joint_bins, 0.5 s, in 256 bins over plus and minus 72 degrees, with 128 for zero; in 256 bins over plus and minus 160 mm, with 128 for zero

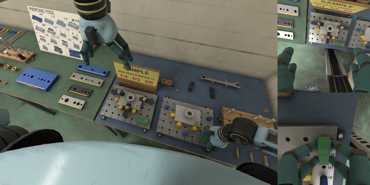R joints 34 92 -84 137 -128 57 63, 236 -318 46, -1 1 -100, -99 13 1, 16, tips 18 -15 130, 19 17 131, -19 16 131, -19 -16 131. L joints 116 48 -87 119 116 -100 164, 362 142 396, 0 0 -100, 0 -100 0, 112, tips 19 66 131, 19 -66 131, -19 -66 131, -19 66 131. Torso joints 832. Base. Camera 118 9 654, 48 7 -87, 15 -99 0

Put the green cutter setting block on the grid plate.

127 126 127 126 126 127 129 3 128 128 128 128 128 128 128 128 128 128 128 128 128 128 128 128 128 128 128 255 128 128 128 128 128 128 128 128 128 128 128 128 128 128 128 128
